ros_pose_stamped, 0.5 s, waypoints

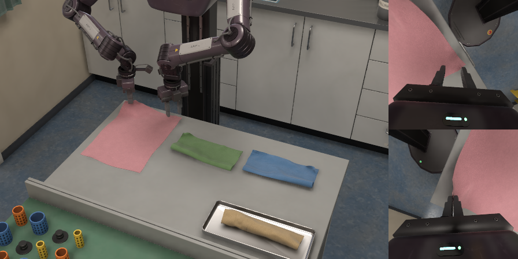R 294 -131 894, -1 -1 -100, 85 52 -2, 2. L 287 62 884, 2 0 -100, -77 64 -1, 38. Base. Camera 1716 819 2069, -71 -33 -62, -41 91 -1
right_pose: {position: {x: 0.2944, y: -0.1306, z: 0.8936}, orientation: {x: -0.488, y: -0.873, z: 0.006, w: 0.005}}
right_gripper: {position: 0.0025}
left_pose: {position: {x: 0.2865, y: 0.0619, z: 0.8844}, orientation: {x: -0.424, y: 0.906, z: -0.003, w: 0.008}}
left_gripper: {position: 0.0382}
base: {forward: 0.0000, left: 0.0000, turn_left: 0.000}

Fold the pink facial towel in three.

right_pose: {position: {x: 0.2944, y: -0.1306, z: 0.8934}, orientation: {x: -0.488, y: -0.873, z: 0.006, w: 0.005}}
right_gripper: {position: 0.0032}
left_pose: {position: {x: 0.2787, y: 0.0610, z: 0.8584}, orientation: {x: -0.381, y: 0.924, z: -0.007, w: 0.015}}
left_gripper: {position: 0.0442}
base: {forward: 0.0001, left: 0.0001, turn_left: 0.000}
